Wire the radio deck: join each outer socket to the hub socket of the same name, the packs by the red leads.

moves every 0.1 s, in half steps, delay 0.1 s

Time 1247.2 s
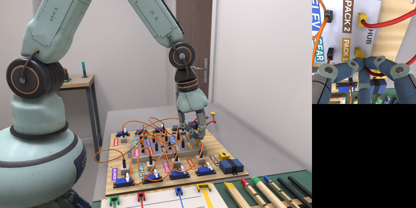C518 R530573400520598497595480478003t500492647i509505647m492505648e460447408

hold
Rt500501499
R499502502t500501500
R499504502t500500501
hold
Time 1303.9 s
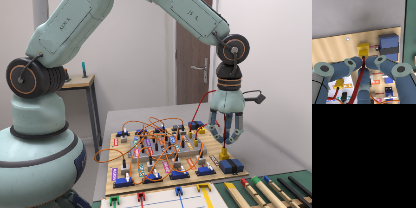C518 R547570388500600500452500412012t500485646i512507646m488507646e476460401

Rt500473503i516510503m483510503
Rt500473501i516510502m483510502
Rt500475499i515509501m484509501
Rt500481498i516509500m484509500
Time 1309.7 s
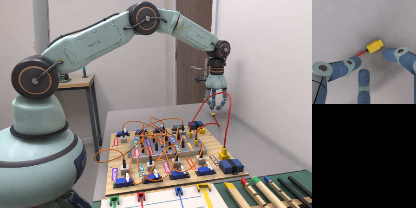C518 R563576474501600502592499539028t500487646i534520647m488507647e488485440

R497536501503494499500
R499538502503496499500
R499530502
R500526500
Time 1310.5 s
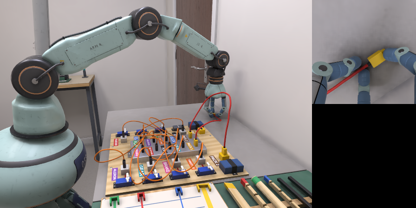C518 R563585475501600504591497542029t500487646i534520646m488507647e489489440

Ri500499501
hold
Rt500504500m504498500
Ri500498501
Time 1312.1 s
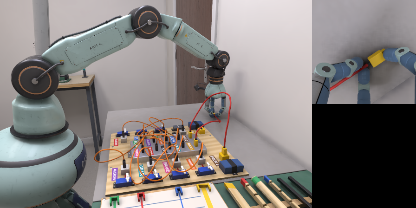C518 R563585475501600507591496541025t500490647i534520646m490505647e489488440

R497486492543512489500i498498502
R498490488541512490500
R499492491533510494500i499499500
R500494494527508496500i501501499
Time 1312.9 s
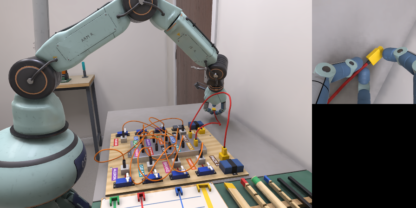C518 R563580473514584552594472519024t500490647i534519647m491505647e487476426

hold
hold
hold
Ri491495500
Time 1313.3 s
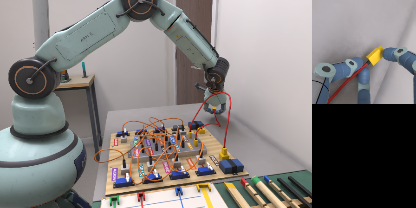C518 R563580473515581557594470517024t500490647i534519647m491505647e487475424

Ri486492500
hold
hold
hold
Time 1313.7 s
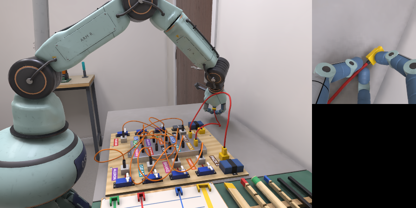C518 R563580473515581557594470517015t500490647i522512647m491505647e487475424

hold
hold
hold
hold
Rt500503500i490495501m503499500
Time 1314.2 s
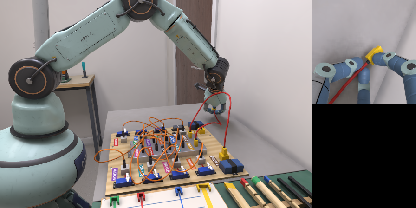C518 R562580473515581557594470517014t500489647i520511647m491505647e487475424

hold
Ri489494500
Ri492495498m502498499
Ri493496498
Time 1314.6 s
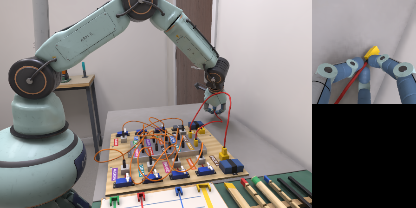C518 R562580473515581557594470517007t500491648i512507648m491506648e487475424

Ri496498499
Rt500501499i498499499
Ri499499499
hold
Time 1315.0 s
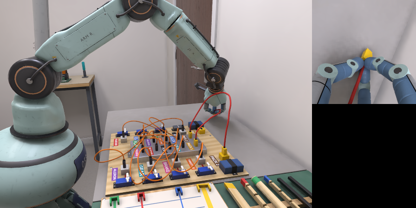C518 R562580473515581557594470517003t500491647i507504647m491506648e487475424

hold
hold
hold
R495474491495502502500
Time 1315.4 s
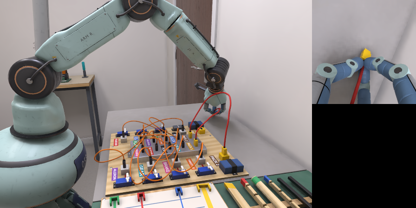C518 R562580473515581557594470517003t500490647i507504647m491505648e487475424

R487446478489504506500
R476434458478508511500
R466438439470510516500
R458454427463512517500
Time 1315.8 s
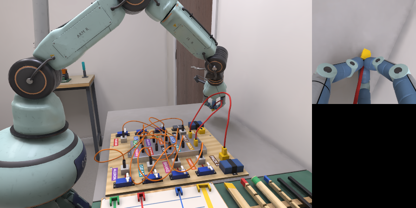C518 R560571468514586549596476516003t500490647i507504647m491505648e482468423

R457474420458514518500
R454488417456516519500
R453496414454516518500
R453502414452516517500
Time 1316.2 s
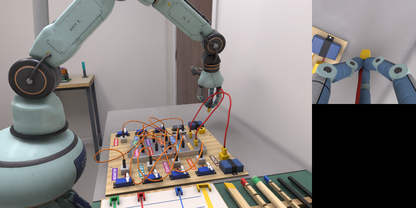C518 R550565450506598521599492510003t500490647i507504647m491505648e474459421

R455506419455516514500
R463516436463512511500
R474524457475508507500
R487520478485504505500
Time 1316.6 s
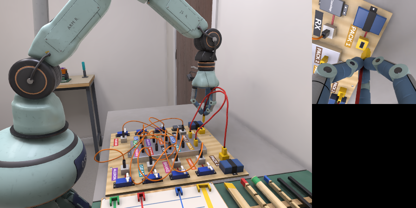C518 R541566432497599490600503500003t500490647i507504647m491505648e472457422

hold
R498500499
R498500499
hold
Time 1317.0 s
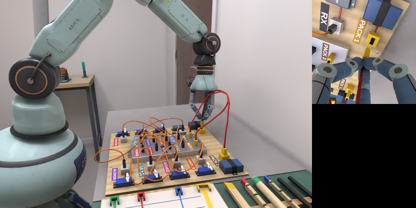C518 R539568429495599484600505498003t500490647i507504647m491505648e473458423

hold
hold
R500502504
R500508522494500498500
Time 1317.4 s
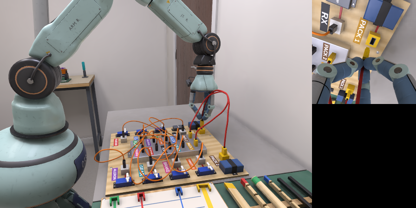C518 R539569429495599484600505498003t500490647i507504647m491505648e473458423

R500514537489500496500
R500510528491500496500
hold
hold
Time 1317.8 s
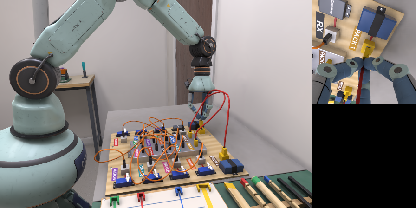C518 R539571435497598478600503497003t500490647i507504647m491505648e474460427

R501500498
hold
hold
hold
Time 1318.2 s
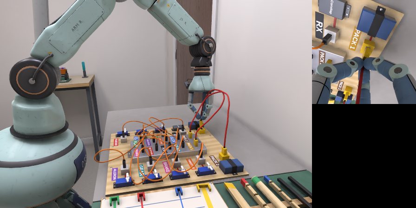C518 R539571434497598478600502497003t500490647i507504647m491505648e474460427

hold
hold
R501502498
R501506496
R500508494
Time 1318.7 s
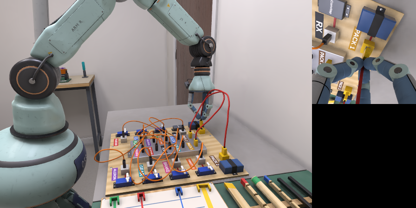C518 R539571434497598478600502498003t500490647i507504647m491505648e474460426

R500508494
hold
hold
hold
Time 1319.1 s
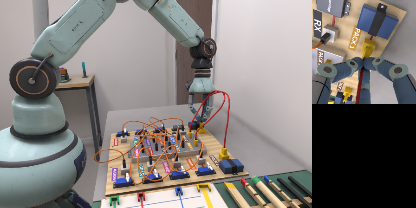C518 R540572433497598478600502497002t500490647i507504647m492505648e474460426

R500500500
R500498500
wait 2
R500502500
R500504500
R500504500
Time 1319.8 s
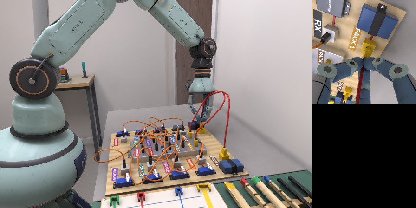C518 R540572433497598478600502498003t500490647i507504647m491505648e474460426

R499506502
hold
hold
hold
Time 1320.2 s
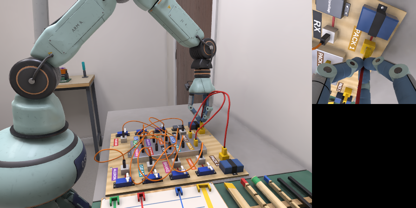C518 R539572433497598478600502498002t500491647i507504647m492505647e475460426

R500500500
R500498500
R500498500
hold
hold
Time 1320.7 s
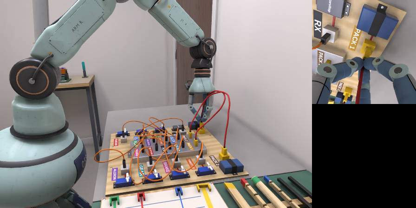C518 R539572433497598478600502498003t500490647i507504647m492505648e474460426

R501500498
R501498498
R501498498
hold
hold
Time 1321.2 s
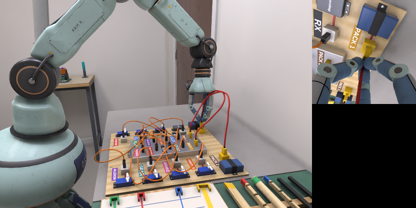C518 R540572433497598478600502498003t500490647i507504647m491505648e474460426

R500496500
R499496502
R499496502
hold
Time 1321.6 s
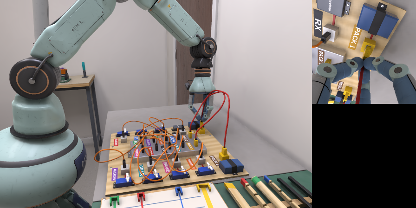C518 R540571433497598478600502498003t500490647i507504647m491505648e474460426

hold
hold
R502500501499494502500
R501500503499490502500
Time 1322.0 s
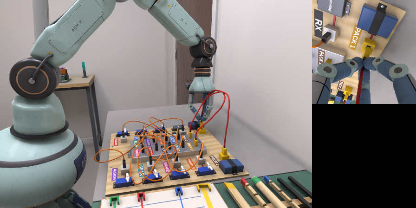C518 R540571433497598478600502498003t500490647i507504647m491505648e474460426

R501500503499492502500
hold
R500502500
R501504498
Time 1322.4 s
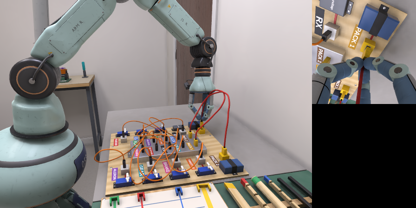C518 R540571434497597478600504503003t500490647i507504647m491505648e474460426

R501506498
R501506498
hold
hold
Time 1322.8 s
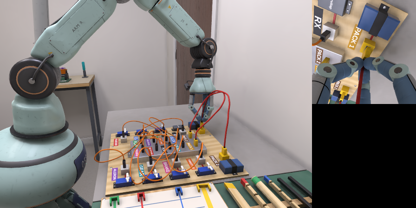C518 R540572433497597478600504503002t500490647i507504647m492505648e475461426

R499502502500490500500
R499500502500480500500
R498500499500476500500
R498502499500478500500
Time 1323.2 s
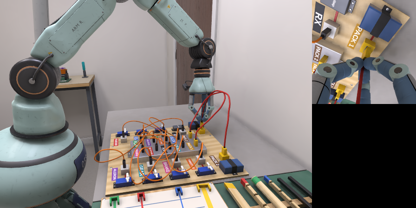C518 R540572433499597477599504512002t500490647i507504647m492505647e474460427

R500502500500484500500
R500504500
R500504500502498501500
hold
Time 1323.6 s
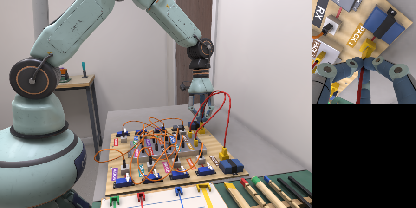C518 R540572433501597478598504522002t500491647i507504647m492505647e473459426

R500502500500500500500
hold
hold
R500504500
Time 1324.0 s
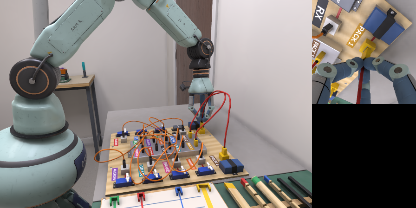C518 R540572433501598478597504522002t500491647i507504647m492505647e473459426

R499506502
R499508502
R499508502
hold
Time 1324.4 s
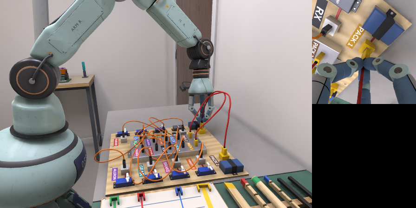C518 R540573434501598478597504522002t500491647i507504646m492505647e473459427

hold
R500504500
Ri501500501
hold
R498506499502500501500
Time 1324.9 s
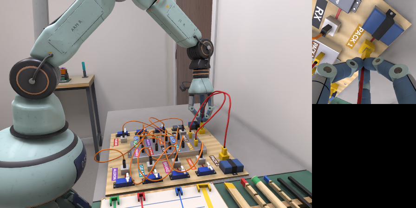C518 R540573434501598478597504522002t500491647i507504647m492505647e474459427

R499506497513500501500
R500506496523500501500
R500506496530502501500
R500506496527502502500i500501500
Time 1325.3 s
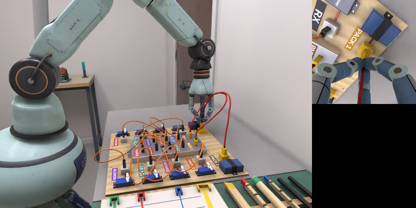C518 R540573434501599489597501523002t500491647i507504647m492505647e473458424

R500510496517500500500i500500499
R500514500
R499518502
R499520502
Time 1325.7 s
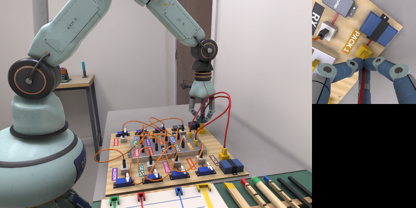C518 R540573433501600500597499523002t500491647i507504646m492505647e473457420

R497516501501492503500i500500501m502498499
R497506501501482503500i500499502m502497499
R500502500500478500500m503495499
R501504498500482500500m502497499
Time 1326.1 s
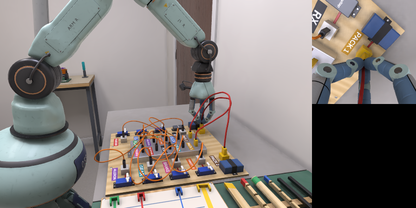C518 R540574434500600500595500531002t500491647i507504647m492505647e473458420

R500504500500506500500i500500499m502498500
R502504501500532500500m501499499
R502504501500544500500i500501497
R499504502500540500500i499500499
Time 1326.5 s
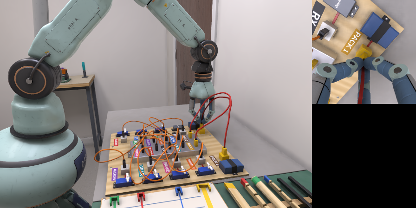C518 R540574434501600500598499521002t500490647i507504647m492505647e473458420

R499504502500508500500
R500506500500478500500i500500501
R500510500500478500500
R500516500
